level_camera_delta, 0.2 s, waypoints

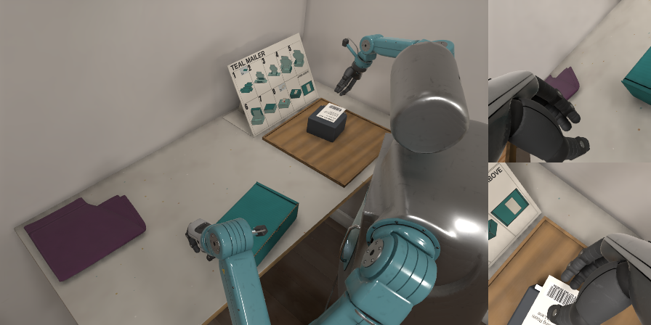R 377 837 1346, -61 74 -28, 45 62 65, 34, tips 15 23 124, 21 71 125, 4 71 125. L -94 795 555, -6 100 7, 66 9 -75, 20, tips 15 -29 124, 21 -64 126, 4 -64 125. Base. Camera 1818, 0 67 74, 100 0 0

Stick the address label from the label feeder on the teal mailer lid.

R500500500500500500501t500500500i500500500m500500500 L500500500500500500499t500500500i500501500m500500500 B500500500
